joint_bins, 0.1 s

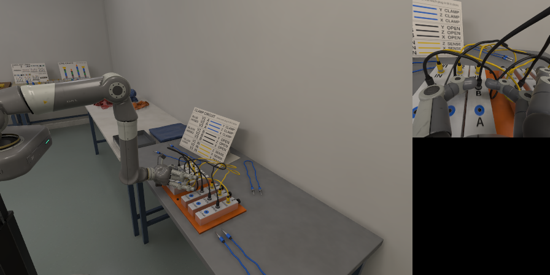R joints -19 78 0 105 33 -95 115, 704 201 961, 94 25 -23, 27 -96 7, 15, tips 0 -21 159, 30 117 164, 0 18 159, -30 115 164. Torso joints 991. Base. Camera 565 -812 1619, 21 89 -41, 98 -22 3

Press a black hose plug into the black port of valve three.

127 111 127 147 123 144 128 42 128 128 128 128 127 129 128 127 128 128 128 128 127 128 128 128
